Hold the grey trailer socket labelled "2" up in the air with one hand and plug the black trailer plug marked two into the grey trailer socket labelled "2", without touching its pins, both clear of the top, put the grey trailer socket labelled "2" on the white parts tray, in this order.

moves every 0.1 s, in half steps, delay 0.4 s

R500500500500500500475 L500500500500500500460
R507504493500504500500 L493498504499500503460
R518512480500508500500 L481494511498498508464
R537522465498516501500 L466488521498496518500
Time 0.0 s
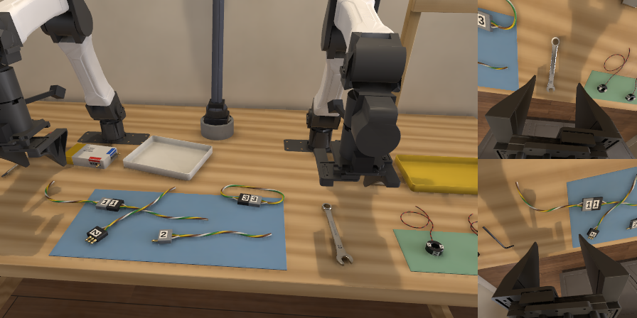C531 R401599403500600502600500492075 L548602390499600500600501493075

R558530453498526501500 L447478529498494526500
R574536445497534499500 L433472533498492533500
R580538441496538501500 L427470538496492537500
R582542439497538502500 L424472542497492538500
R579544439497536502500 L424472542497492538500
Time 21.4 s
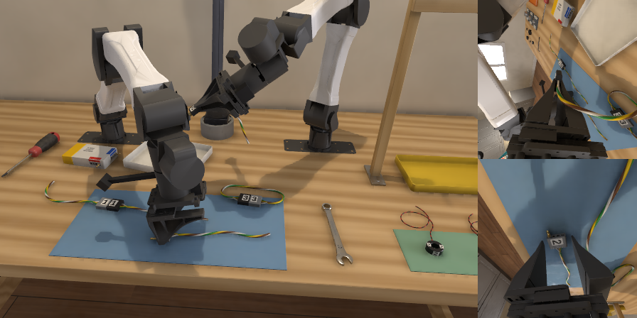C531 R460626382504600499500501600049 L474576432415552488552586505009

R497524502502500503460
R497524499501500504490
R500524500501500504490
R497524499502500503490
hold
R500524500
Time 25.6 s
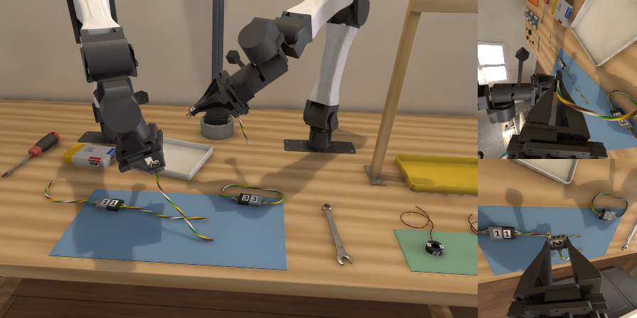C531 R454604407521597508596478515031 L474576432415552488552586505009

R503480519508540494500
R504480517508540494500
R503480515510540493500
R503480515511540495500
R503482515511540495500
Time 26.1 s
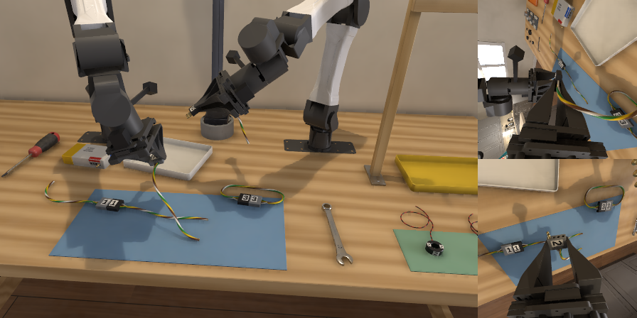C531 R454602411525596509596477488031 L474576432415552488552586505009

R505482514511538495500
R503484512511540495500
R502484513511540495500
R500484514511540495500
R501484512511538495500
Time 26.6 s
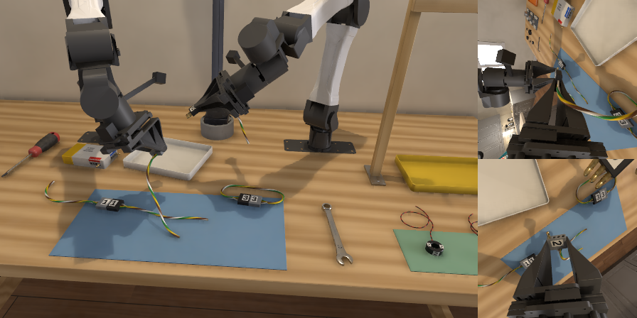C531 R455599416529595510585479452031 L474576432415552488552586505009

R501486509513538494500
R500488510513538494500
R500488510513540494500
R500488510511538495500
R502488511512536497500
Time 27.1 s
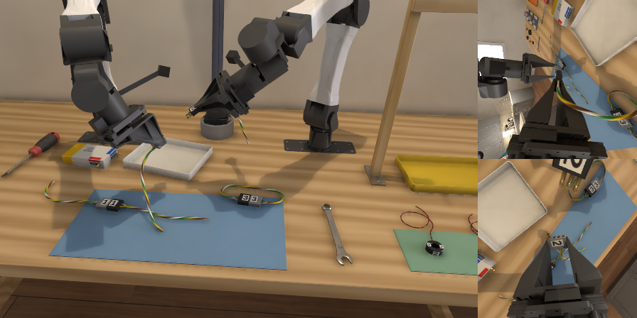C531 R454597419534593511564485425031 L474576432415552488552586505009

R512484514511530495500
R522478514508522494500
R533468514505514497500
R542462515502506496500
R537462511
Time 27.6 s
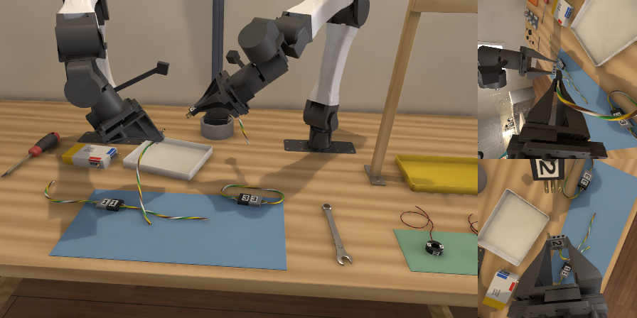C531 R454595422539592511538495407031 L474576432415552488552586505009

R526468506
R516476506
hold
hold
hold
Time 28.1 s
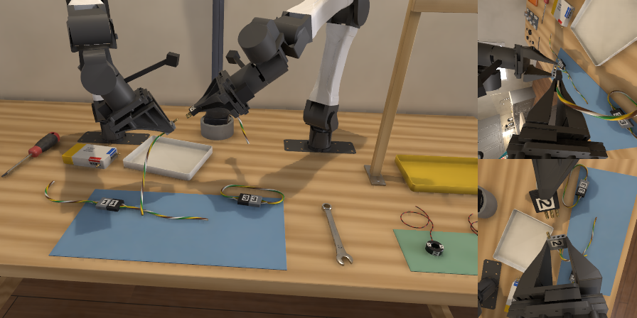C531 R461591425541591512527500404031 L474576432415552488552586505009

R510486508499502498500 L501500502502500499500
R517490510500502500500 L502502503504498499500
R519494514501500502500 L504504502506498498500
R516496513501500504500 L503504505508498497500
R510496508
hold
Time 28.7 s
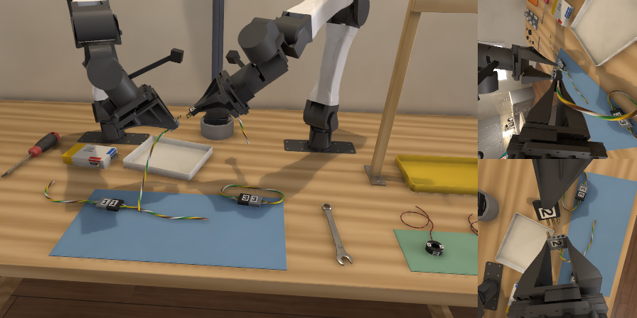C531 R462590425541591511527500404031 L474577432415552488552586505009

R502494499
hold
L501502502
R502496499 L496510501
R502498499499500498500 L489516502
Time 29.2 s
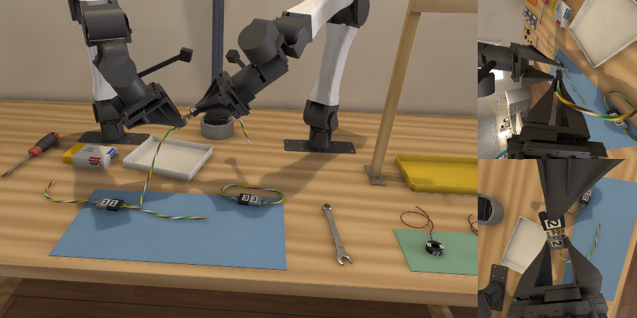C531 R466590428539591513527502404031 L475577433416553489552585508009

L489518498501498497500
L490516500
R502498499 L492512498
R502496499 L493512497
R508490502498498494500 L495514496
R514486503499498491500 L496516493
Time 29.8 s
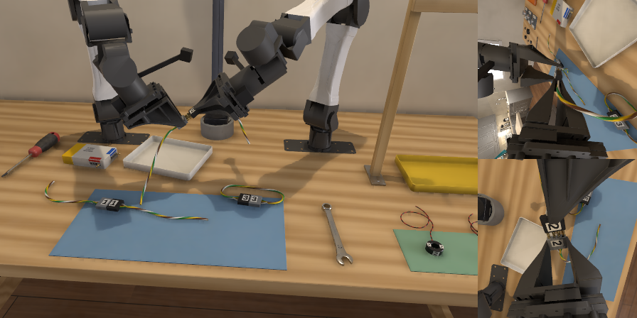C531 R466590428539591513527502404031 L474578433416553489553585508009

R514484500 L496518493502496496500
hold
R514484500498498489500
hold
hold
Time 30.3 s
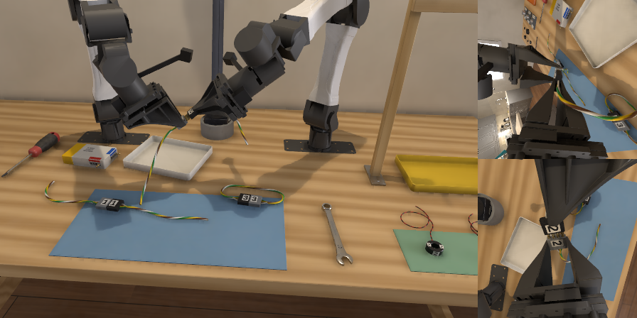C531 R466590428539591513527502404031 L473579433416553489553585508009

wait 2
R539458507499494474500 L492526484498494494500
R562432513498490458500 L488536475497490492500
R582406521497486442500 L486546469495488489500
R602380530498480426500 L481556462494484487500
R615354541498476415500 L480566456494482485500
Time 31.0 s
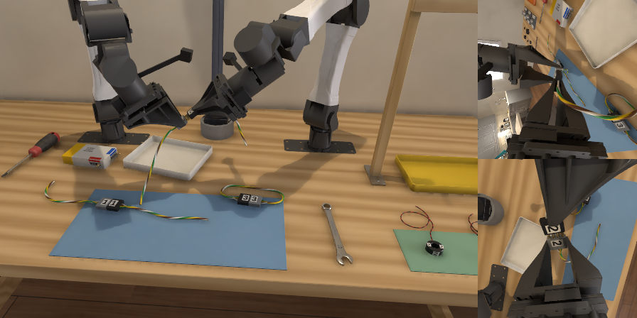C531 R466590428539591513527502404031 L473579433416553489553585508009

R627328549499472402500 L479576451493480483500
R636306558498466390500 L480580446491478480500
R645290564497462381500 L480582441491478480500
R648288564489456384500 L480586441496486473500
R650290565483450386500 L481586443501492470500
R651288566492460389500 L482582445494480470500
R654286570503466387500 L485576450484466477500
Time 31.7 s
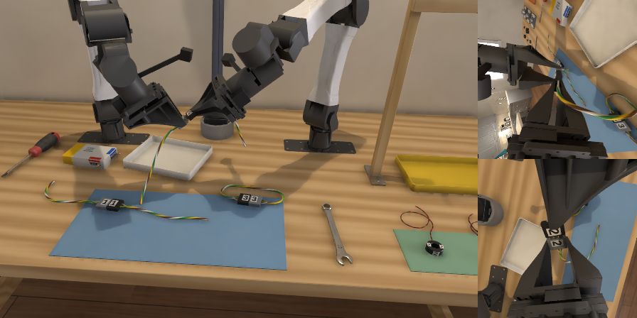C531 R467589429542590514528502404031 L472581432417555488554584508009

R650286568499460377500 L485580450485474488500
R643282560494454366500 L483582444491486497500
R638280561504464367500 L485578445486478497500
R639278565512472371500 L485574450479466490500
R644278566502466378500 L487572449487472480500
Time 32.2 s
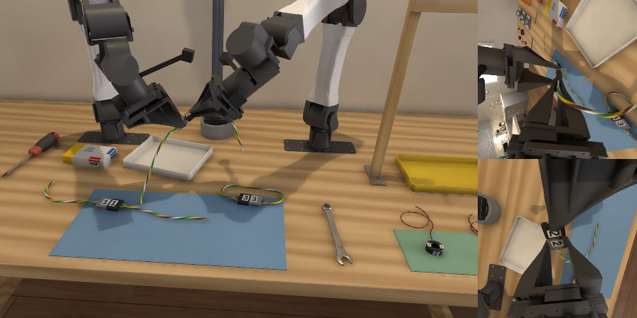C531 R467589429540591514529502404031 L471581431420559490558581509009

R648278564491458383500 L486572444494486470500
R650278565498466387500 L486566444490476468500
R651278566508474391500 L488564447481464472500
R647282567502466382500 L486572447486472483500
R639282563496460372500 L485576445493488493500
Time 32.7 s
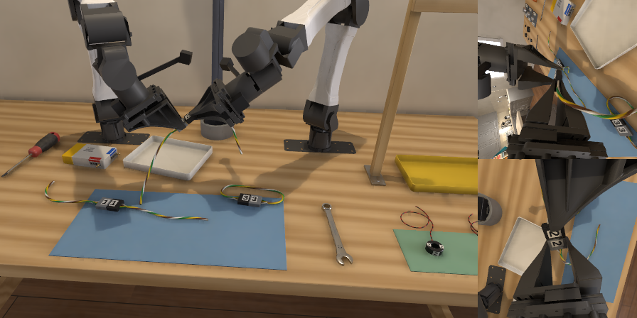C531 R467590429542589515529502404031 L471583431417553487553585509009

R635280560504468371500 L485572445488480496500
R634280566514476375500 L486568451481466494500
R637278567507470379500 L486568451485472486500
R640274564497462381500 L487568446494484477500
L487564446495488479500
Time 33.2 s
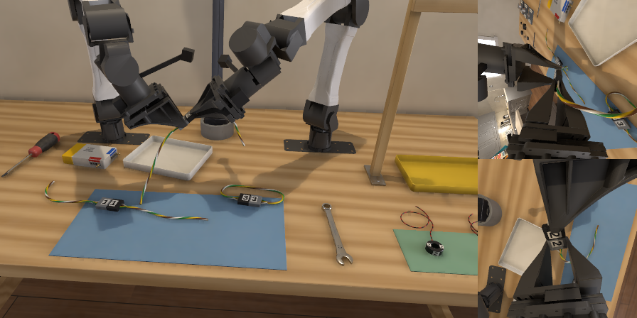C531 R467589428542590514529501404031 L471582431418556486555583508009

R642274563
R641276566497460381500
hold
hold
hold
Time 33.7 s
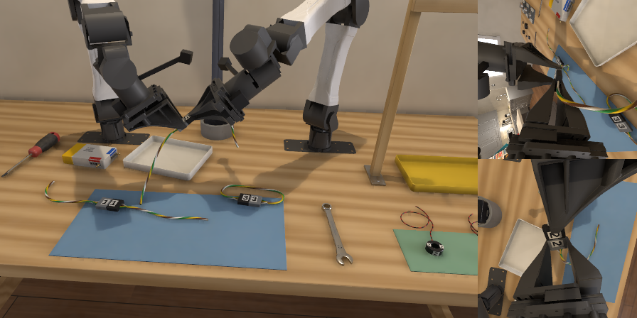C531 R467590429543589514527502404031 L471583431418555484554583509009

hold
hold
hold
hold
hold
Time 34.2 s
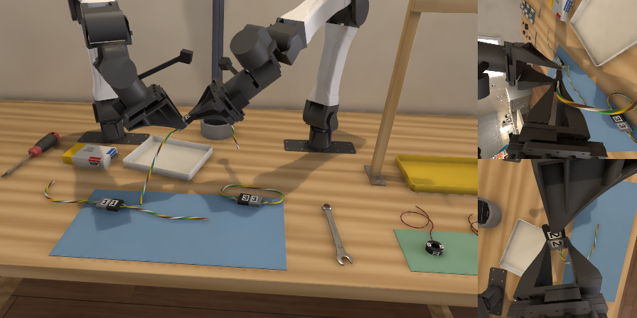C531 R467589428543589514527502404031 L471582430418555485554584508009

hold
hold
hold
hold
hold
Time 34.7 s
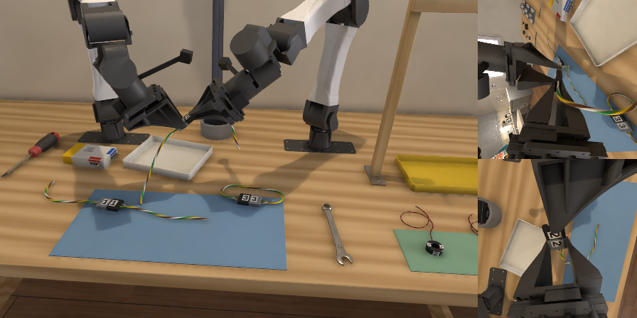C531 R467589428543589514527502404031 L471582430418555485554584508009

hold
hold
hold
hold
hold
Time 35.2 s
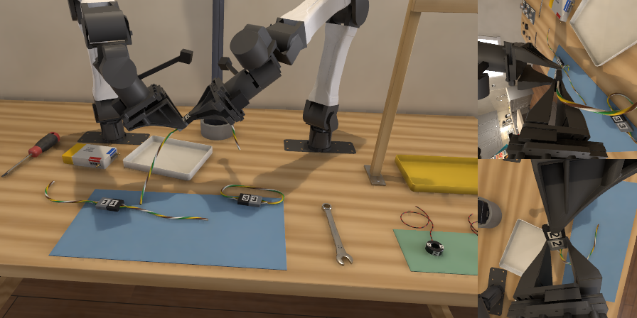C531 R467589428543589514527502404031 L471582430418555485554584508009

R628310556497466396500 L489556462494486485500
R614340543495472411500 L491540470497490488500
R597368536497476427500 L494528480500494493500
R578396529495480443500 L493518490502498496500
R558422521496484459500 L494506499502502499500
R536448514496488473500 L497494507504506502500
R511472509496492491500 L499486513505508504500
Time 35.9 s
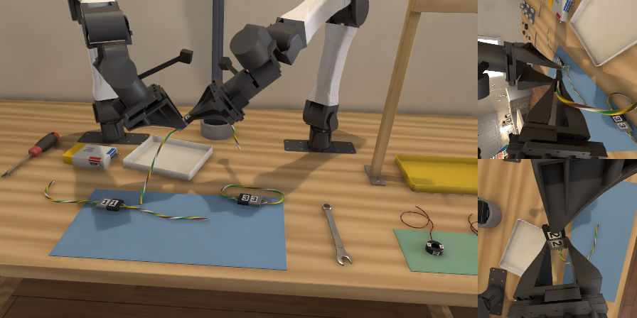C531 R467590428542590514526502403031 L471582431418555485554584508009

R488496503496494505500 L501480519504510507500
R469514497497496517500 L501478519
R459526496497498524500 L500480517
R478512500496496512500 L498488511502508503500
R498496504497494502500 L497496507501504502500
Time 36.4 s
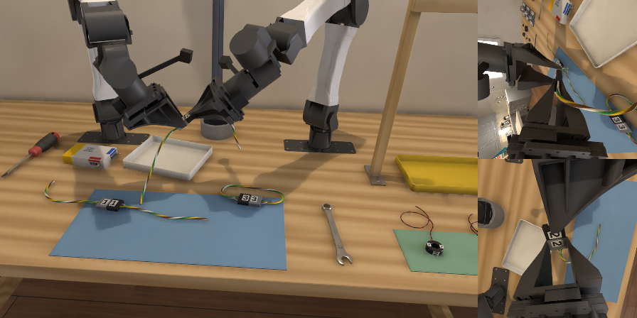C531 R466590428541590514525503403031 L471580431417554487553584508009

R501494504497492499500 L498498504
R497496502
hold
hold
L498496504501504502525
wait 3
L502494503
L509490503500502500500
L521482498498500501500
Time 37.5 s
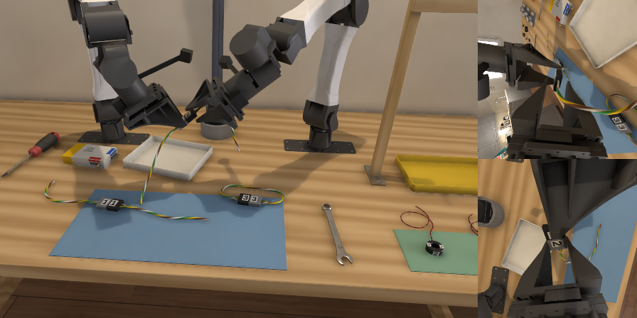C531 R466590428541590513525503403031 L471580432417554487553584508034

L532470490
R493496500498500501500 L545460484
R486496500500502500500 L557458481
R475500505501502502500 L566462484497500502500
R463504513498498508500 L570468493
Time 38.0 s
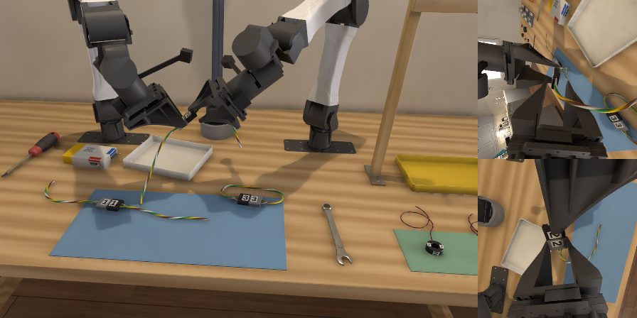C531 R466590428541590513526502403031 L474580431417554487554584509034

R463508530496492515500 L565478504
R472512548491486523500 L551488511
R480516560487484528500 L532492512499502503500
R487520569485480532500 L517498510
R485522571486480533500
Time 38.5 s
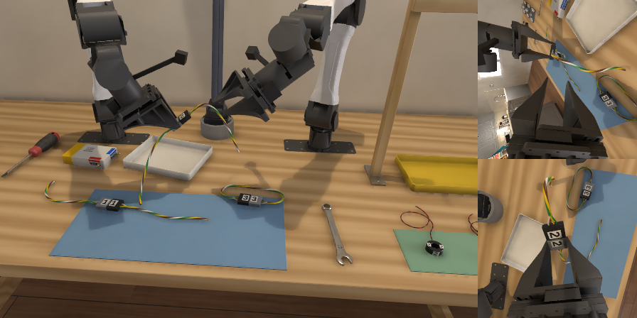C531 R462591429538592513526503403031 L488574427417554486554584509034

R483522572486480533500
R484522569486482533500 L504502507502500499500
R484522569486482533500
R486530558486484529500
R491546544487488521500
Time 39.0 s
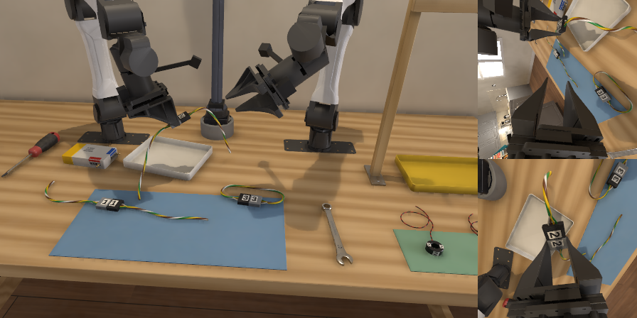C531 R458596442513599506541500409031 L493573428416553486553585507034

R495566528491494516500
R499586513
R498594504499500506500
R496588501
R496570498
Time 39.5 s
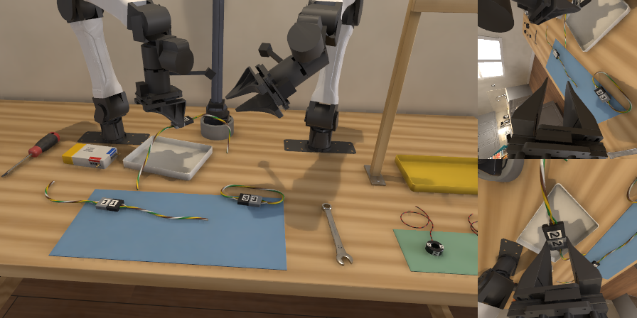C531 R456605455491599495553501415031 L494573428417553486553585508034

R496552498
R497538499
R496526498
R493522497
hold
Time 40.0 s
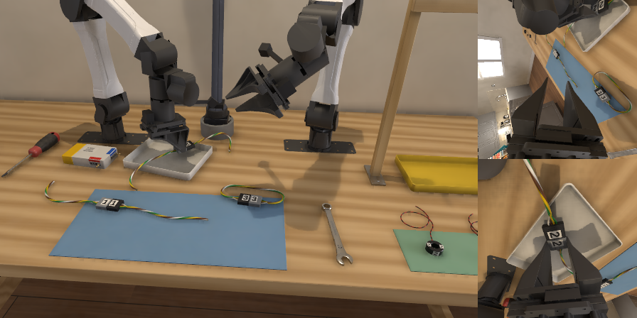C531 R456624457489599495553502415031 L494573428417553486553585508034

hold
R492520498498500504517
hold
hold
hold
R499508496
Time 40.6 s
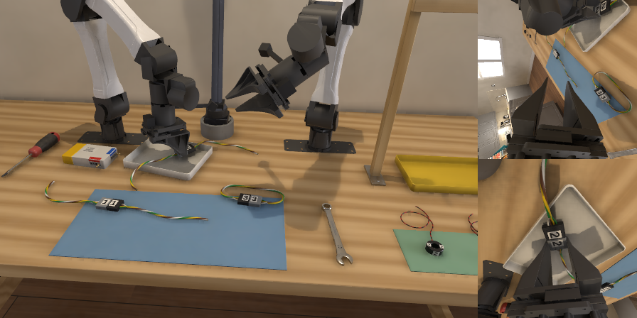C531 R457625457490599494554501416031 L494573428417553486553585508034

R507490496499500498500
R513472494498502497500
R517456496
R517444496497500495500
R513430498
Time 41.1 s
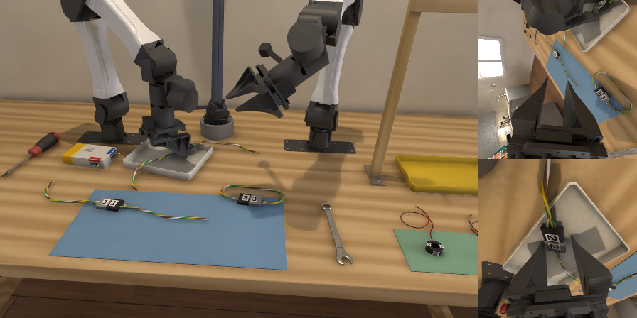C531 R456627457489599494554501416048 L494573428417553486553585508034

R508416502
R505410504
R502414503
R501434504
R499452506
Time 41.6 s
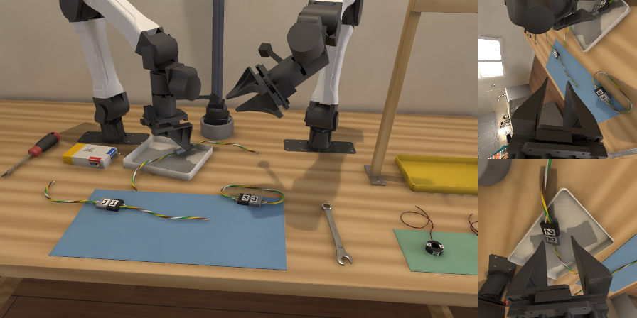C531 R458618457490599494554500416048 L494573428417553486553585508034

R498470504
hold
hold
hold
R498510501499502491500
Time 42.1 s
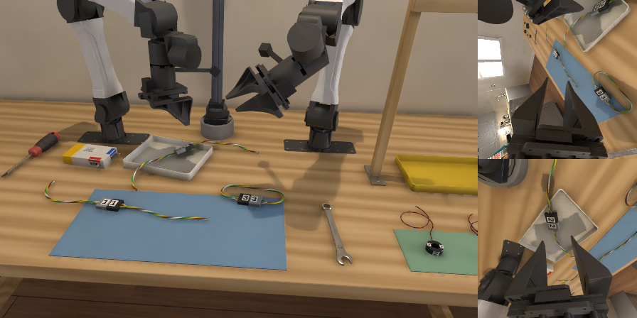C531 R458602457490599494554500416048 L494573428417553486553585508034

R492532503499504484500
R482560505500504478500
R476574504498506472500
R476578504498506472500
R482568502498504475500
R491560501499502484500
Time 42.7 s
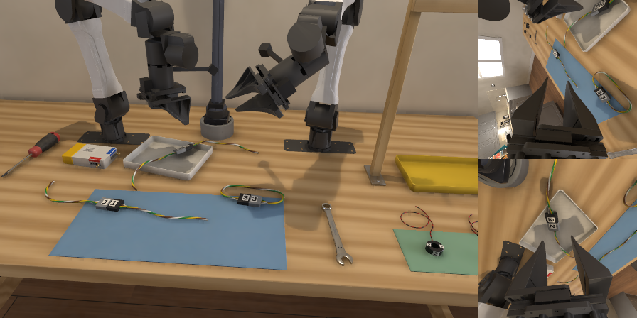C531 R458603457495600493553497415048 L494573428417553486553585508034

R497548502
R503536501502500496500
R501528502
R499520503
hold
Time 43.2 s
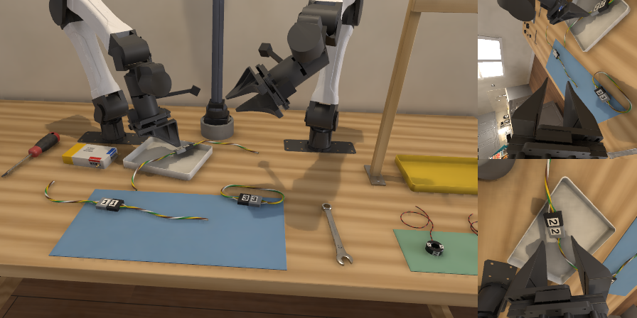C531 R453620457513599492547487413048 L494573428417553486553585508034

hold
hold
R502504503502498499460
R502504503502498499460
R501504502502498499460
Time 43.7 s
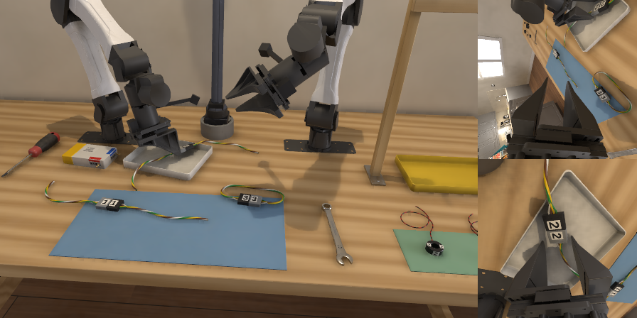C531 R453626457514599492547487413048 L494573428417553486553585508034

R501504502502500499490
R502504503502498499490
R501504502502500499490
R501504502
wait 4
R499494498503502501500
R494484495504506502500
R484482494510510508500
R474484494513514513500
R469492494517514515500
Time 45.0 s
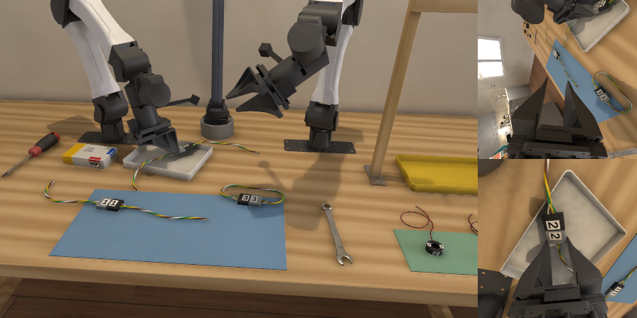C531 R453626457513599492547487413032 L494573428417553486553585508034

R468502495517514515500
R474516498512510511500
R482524502507506507500
R489524505506504505500
R490522507505502504500
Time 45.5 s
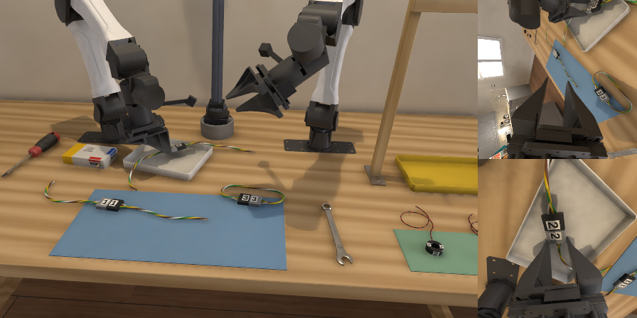C531 R448624457504600499540498409032 L494573428417553486553585508034

hold
hold
R489522505503500505516
hold
hold
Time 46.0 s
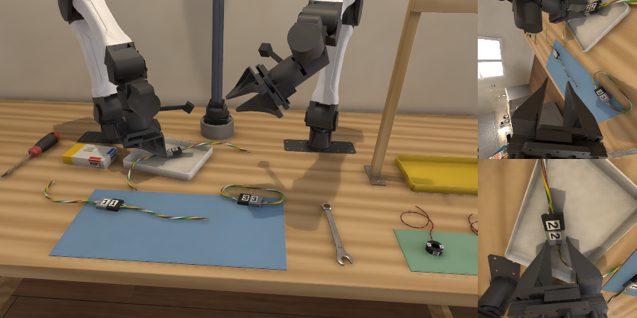C531 R445626456500600505535505407032 L494573428417553486553585508034

hold
R494510502
R499494498498500501500
R504474492496500498500
R507458488495500496500
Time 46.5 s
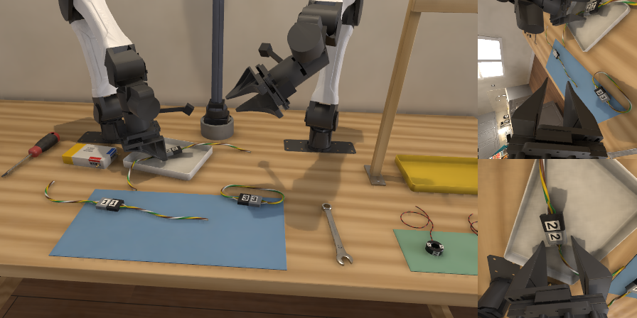C531 R444627456500600506535506407048 L494573428417553486553585508034

R507444486
R503430491
R501418494
R499412498
R497416499
R497432502
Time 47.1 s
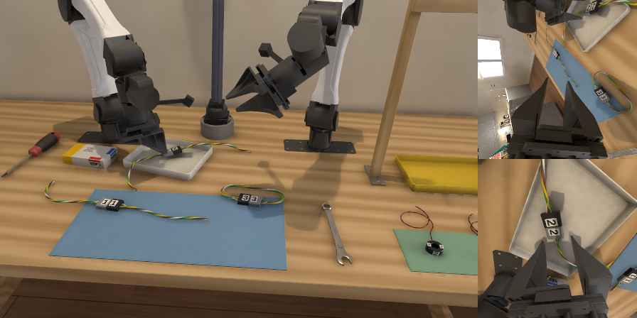C531 R445620455501600505535504407048 L494573428417553486553585508034

R497452502
R496472501
hold
R500490500
hold
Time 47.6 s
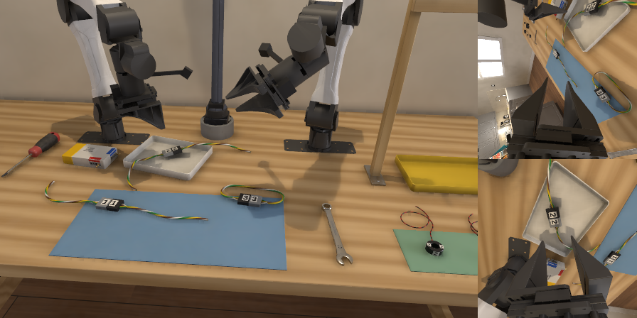C531 R445604455501600505536504407048 L494573428417553486553585508034

hold
hold
hold
hold
hold
